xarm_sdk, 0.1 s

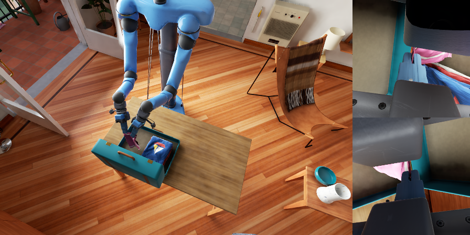R 700 49 233, 57 38 -73, 79 1 62, 2. L 702 110 232, 60 -21 -77, -79 0 -62, 2. Base. Camera 1097 530 1310, -50 -17 -85, -39 92 4
right.set_servo_cartesian([699.8, 49.4, 232.8, 139.8, -17.3, 104.6])
right.set_gripper_position(18)
left.set_servo_cartesian([701.9, 109.5, 231.8, -141.3, -9.5, -97.7])
left.set_gripper_position(20)
base.move(0.0, 0.0, 0.0)

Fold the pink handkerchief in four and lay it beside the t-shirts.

right.set_servo_cartesian([712.6, 47.6, 223.4, 140.0, -16.9, 104.1])
right.set_gripper_position(0)
left.set_servo_cartesian([713.3, 109.4, 223.4, -141.3, -9.5, -97.7])
left.set_gripper_position(0)
base.move(0.0, -0.2, 0.0)
